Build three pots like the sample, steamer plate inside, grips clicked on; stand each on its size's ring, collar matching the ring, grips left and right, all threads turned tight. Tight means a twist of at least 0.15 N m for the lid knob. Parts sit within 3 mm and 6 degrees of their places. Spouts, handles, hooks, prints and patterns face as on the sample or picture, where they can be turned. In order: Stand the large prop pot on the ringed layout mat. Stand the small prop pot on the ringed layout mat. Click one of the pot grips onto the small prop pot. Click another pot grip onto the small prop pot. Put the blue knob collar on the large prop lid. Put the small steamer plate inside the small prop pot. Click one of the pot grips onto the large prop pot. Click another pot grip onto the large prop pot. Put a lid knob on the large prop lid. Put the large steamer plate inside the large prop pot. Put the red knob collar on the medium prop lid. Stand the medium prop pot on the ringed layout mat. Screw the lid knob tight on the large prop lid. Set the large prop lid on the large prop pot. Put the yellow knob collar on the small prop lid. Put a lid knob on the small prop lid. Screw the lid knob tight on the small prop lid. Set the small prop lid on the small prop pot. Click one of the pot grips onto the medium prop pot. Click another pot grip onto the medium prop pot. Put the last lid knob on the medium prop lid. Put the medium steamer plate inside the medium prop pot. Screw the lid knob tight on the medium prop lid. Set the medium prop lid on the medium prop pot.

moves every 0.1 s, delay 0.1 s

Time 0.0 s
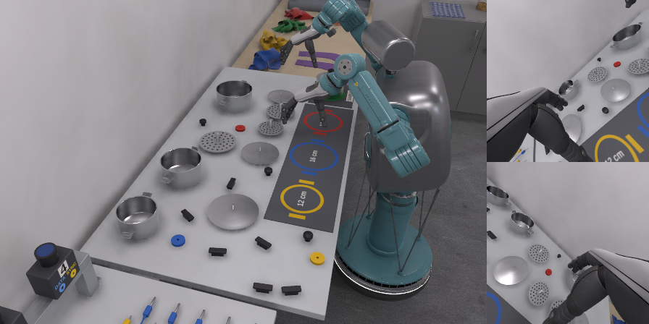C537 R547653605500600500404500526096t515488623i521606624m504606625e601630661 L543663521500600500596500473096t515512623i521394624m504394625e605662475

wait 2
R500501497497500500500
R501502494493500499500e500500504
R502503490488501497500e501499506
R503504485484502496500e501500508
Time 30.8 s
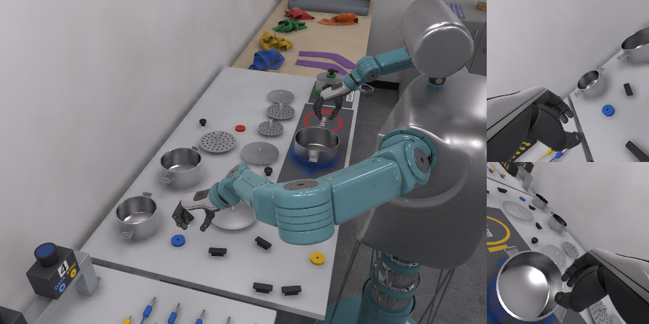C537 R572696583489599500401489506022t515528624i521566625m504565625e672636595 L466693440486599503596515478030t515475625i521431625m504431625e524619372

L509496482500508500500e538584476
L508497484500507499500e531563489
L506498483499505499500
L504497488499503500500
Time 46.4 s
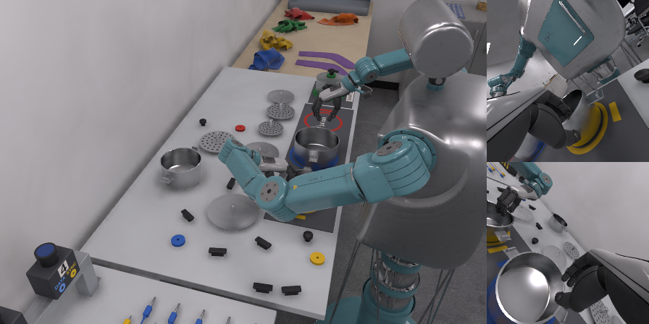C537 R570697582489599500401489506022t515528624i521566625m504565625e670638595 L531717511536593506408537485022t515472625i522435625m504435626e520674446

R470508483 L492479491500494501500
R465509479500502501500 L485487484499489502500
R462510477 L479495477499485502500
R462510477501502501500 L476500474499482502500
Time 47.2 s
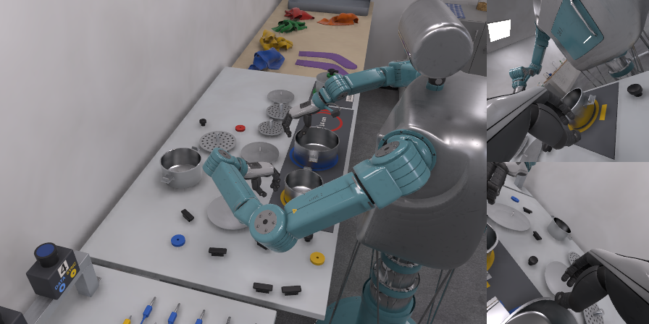C537 R541704565488599501401488510022t515528624i521566625m504565625e639659596 L515710495527595516419531451022t515472625i522435625m504435626e515674420

R462510477501501502500 L474504473498482502500e503493463
R462510477501502502500 L475505473498482502500
R462510477e460512480 L475505473498482502500
R462510477500502501500e461509479 L475506473498482502500
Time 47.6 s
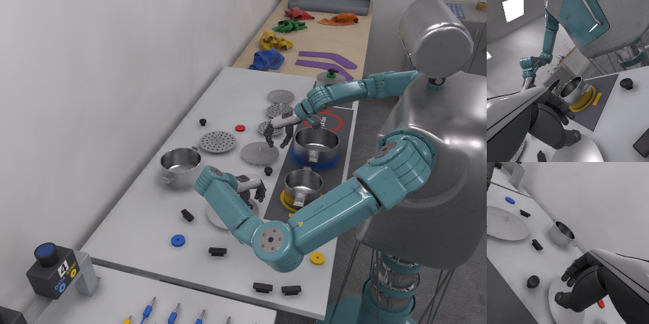C537 R525709555486599502402486512022t515528624i521566625m504565625e621668590 L504712484519596520434528430022t515472625i522435625m504435626e516672404

R462510477 L475506473498482502500
R462510477500502502500 L475506473498482502500
R461510478 L475506474498482501500
R462510477500501501500 L476506474497482501500
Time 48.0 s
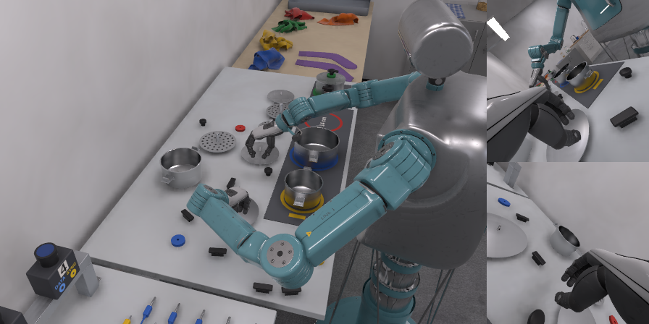C537 R508713545485599502402485515022t515528624i521566625m504565625e605671580 L493715472511597521454524415022t515472625i522435625m504435626e520669392

R462510478501501501500 L475506474497482501500
R463510478501502502500 L475506474497482501500
R468508481 L476507474497483501500
R475506485500501501500 L478506476498485501500
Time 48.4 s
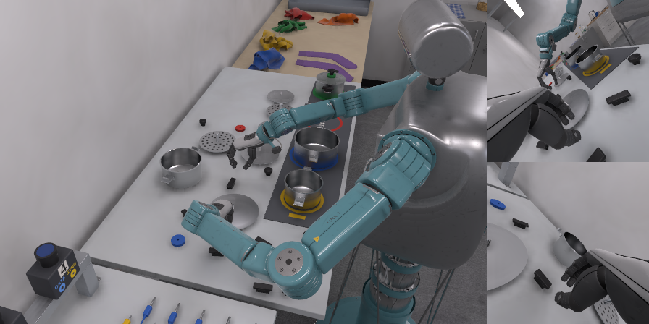C537 R492717536484599503403484517022t515528624i521566625m504565625e591673566 L483718461505598519478520405022t515472625i522435625m504435626e523666384

R483505490500501501500 L484504483498488501500
R489503494 L490503489499492500500
R495501497 L495501495
hold
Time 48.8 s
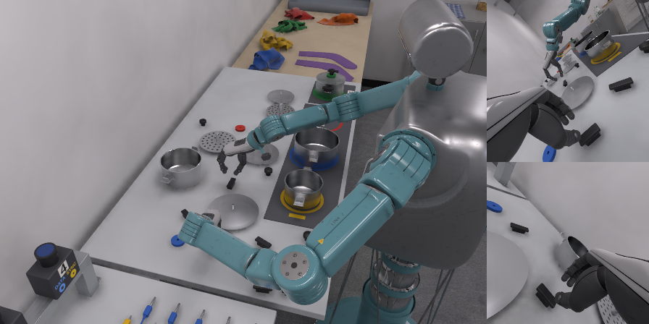C537 R486719532483599503403483518022t515528624i521566625m504565625e584672557 L476719455502598518493518402022t515472625i522435625m504435626e525664380

hold
hold
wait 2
R501505498t500495500i500505500m500505500e500499500 L503504499t500503500i500497500m500497500
R502510495 L506509497499500501500
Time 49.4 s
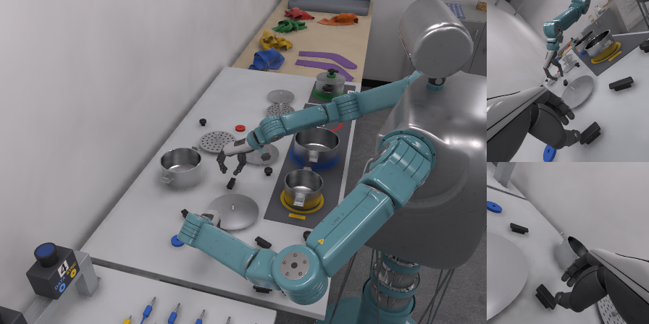C537 R486719532483598503403483518022t515528624i521566625m504565625e584672557 L476719455502598518492518402022t515472625i522435625m504435626e525664380

R502516494 L507516497
R502520495 L505520498
R501519498 L502519499e501505502
R500514500 L500514499
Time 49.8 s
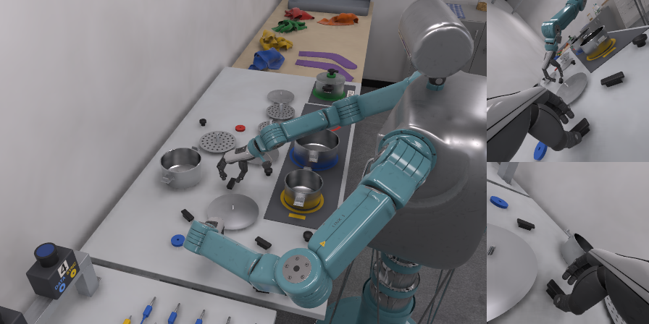C537 R487726530483599503403483518031t515524624i521570625m504570625e585674555 L478726453501599517492517402028t515475625i522432625m504432626e526665379

R500508500 L500507500
hold
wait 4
R500499500
hold
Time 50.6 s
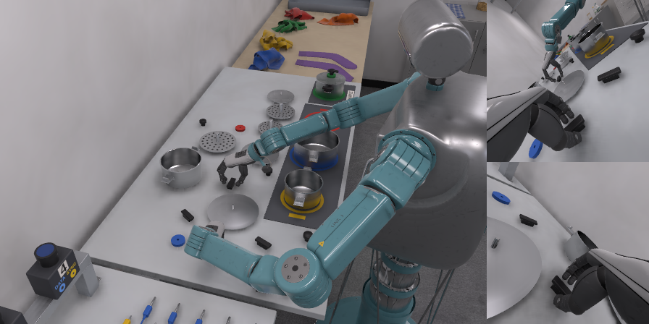C537 R487729530483599503403483517032t515524624i521570625m504570625e585675554 L479729453501599517492517402028t515475625i522432625m504432626e526666380

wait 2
Rt500505500i500495500m500495500 Lt500493500i500505500m500506500
hold
Ri500495500m500495500 Lt500494500i500506500m500506500
Rt500504500i500495500m500495500 Lt500494500i500506500m500506500
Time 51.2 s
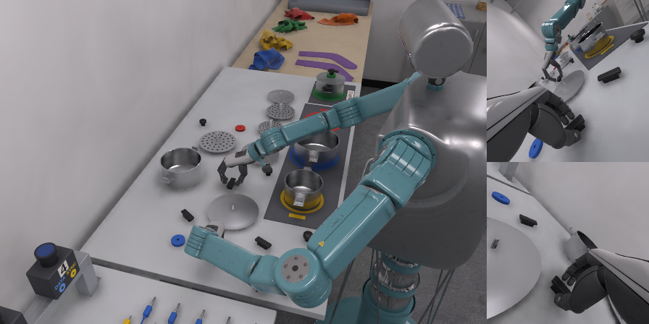C537 R487729530483598503403483517025t515527624i521567625m504566625e585675554 L478729453501599517492517402019t515470625i522436626m504436626e526666380

Ri500495500m500495500 Lt500499500i500504500m500502500
Rt500503500i500495500m500495500 Lt501494498i499503499m501502499
Rt500501500i500499500m500495500 Lt501489496i499505497m501503497
Rt500499500m500495500 Lt502485495i499507497m500504497
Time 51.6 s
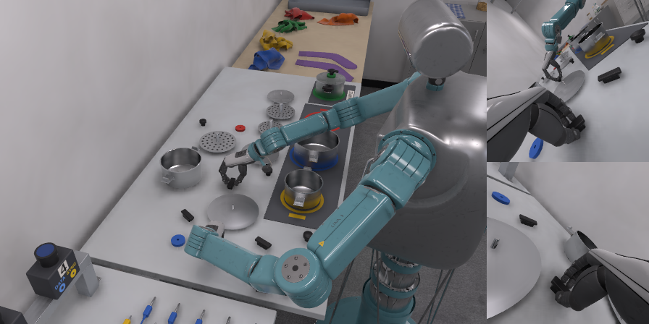C537 R487729530483598503403483517016t515530624i521562626m504561625e585675554 L479729453501599517492517402015t515469625i521439626m504439626e526666380

Rt500504499i500496499m500499499
Rt501510498i500493498m500499499 Lt501487496i500508498m500505499
Rt501515496i500491497m500498498
Rm500497498
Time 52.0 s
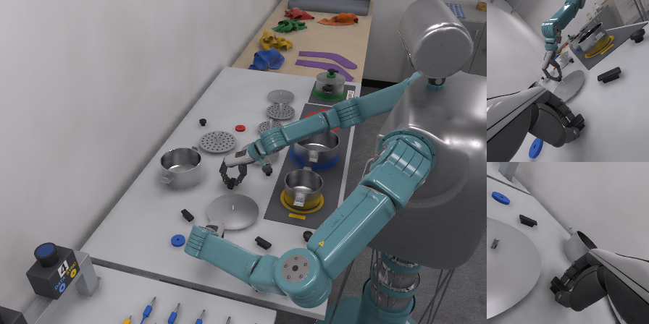C537 R487729530483599503403483517015t515530624i521560625m504559625e585675554 L478729453501599517492517402014t515467624i521438625m504439625e526666380

Ri499491497m500495498
hold
hold
R500495500 L500495500
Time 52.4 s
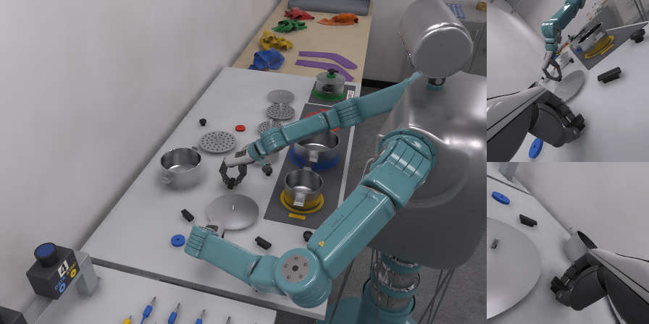C537 R487729530483599503403483517013t515531624i521560625m504559625e585675554 L479729453501599517492517402013t515467624i522439625m504439626e526666380

R501488500500498500500 L502488501
R506479501500492500500 L509482506500501500500
R514474502500484500500 L518479512500503500500
R527472503499476500500e520485543 L530478520500504500500
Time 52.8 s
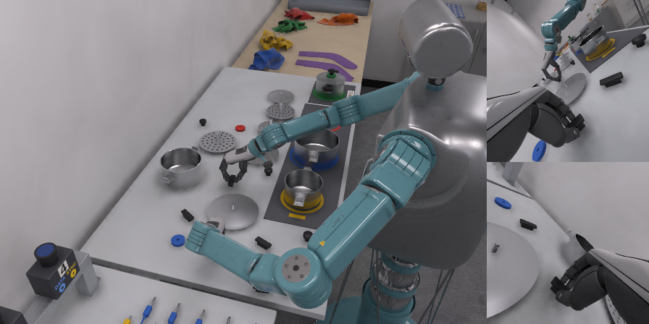C537 R487724530483598503402483513013t515531624i521560625m504559625e586674557 L480725454501599517492517402013t515467624i522439625m504439626e526664378

R538473504499471500500e527480550 L538479525500505500500
R546476505500468500500 L543480528501505500500
R550480505500467499500 L543482528501505499500
R551482504499467499500 L544483529500505499500
